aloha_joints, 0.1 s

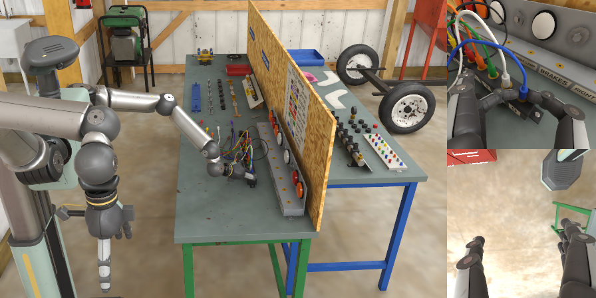R joints 7 143 -18 94 -77 52 -2, 341 -592 435, 0 0 -100, 0 100 0, 126, tips 0 -75 145, 23 74 147, 0 74 147, -23 74 147. L joints 77 27 -113 71 -39 -63 -112, 761 311 48, 74 50 -45, 57 -82 1, 11, tips 0 17 129, 23 -84 143, 0 -12 131, -23 -79 145. Torso joints 821. Base. Camera 537 -1236 1057, 5 87 -49, 100 -6 0
[1.350, 0.476, -1.976, 1.241, -0.677, -1.103, -1.955, 0.09, 0.000, 0.017, 0.129, 0.023, -0.084, 0.143, 0.000, -0.012, 0.131, -0.023, -0.079, 0.145, 0.116, 2.501, -0.322, 1.641, -1.350, 0.911, -0.040, 1.00, 0.000, -0.075, 0.145, 0.023, 0.074, 0.147, 0.000, 0.074, 0.147, -0.023, 0.074, 0.147, 0.821, 0.000, 0.000, 0.000]

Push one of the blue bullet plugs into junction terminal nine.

[1.367, 0.499, -1.941, 1.269, -0.721, -1.090, -1.953, 0.18, 0.000, 0.023, 0.129, 0.023, -0.097, 0.134, 0.000, -0.018, 0.130, -0.023, -0.093, 0.137, 0.117, 2.501, -0.322, 1.643, -1.350, 0.910, -0.039, 1.00, 0.000, -0.075, 0.145, 0.023, 0.074, 0.147, 0.000, 0.074, 0.147, -0.023, 0.074, 0.147, 0.821, 0.000, 0.000, 0.001]
